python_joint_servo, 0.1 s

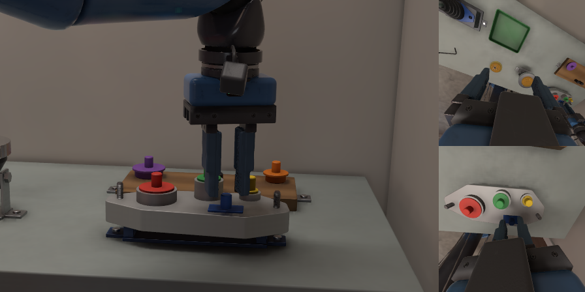R joints 54 -7 99 0 -91 -55, 263 -464 78, 0 0 -100, 3 -100 0, 25. L joints -32 32 80 0 -113 32, 531 -68 273, 0 0 -100, 0 -100 0, 94. Torso joints 831. Camera -465 -317 293, 96 -18 -23, -18 -98 3
right.servo_j([0.936, -0.131, 1.725, -0.001, -1.592, -0.967])
right.gripper.move(0.025)
left.servo_j([-0.562, 0.564, 1.401, 0.000, -1.965, 0.562])
left.gripper.move(0.094)
torso.move(0.831)

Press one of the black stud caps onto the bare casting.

right.servo_j([0.906, -0.100, 1.778, -0.001, -1.677, -1.047])
left.servo_j([-0.562, 0.566, 1.396, 0.000, -1.963, 0.562])
